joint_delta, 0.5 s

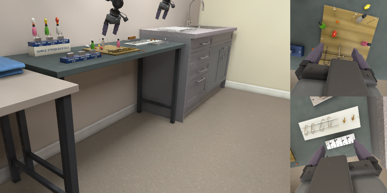R joints 35 92 -99 119 -6 -27 93, 257 -452 1043, 34 0 -94, 0 -100 0, 94. L joints 51 36 -123 109 -18 -64 136, 264 152 947, 36 1 -93, 5 -100 0, 94. Torso joints 720. Base. Camera -892 1299 1099, 55 -76 -35, -80 -60 3

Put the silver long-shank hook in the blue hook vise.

R500500500500499500500500 B512477498
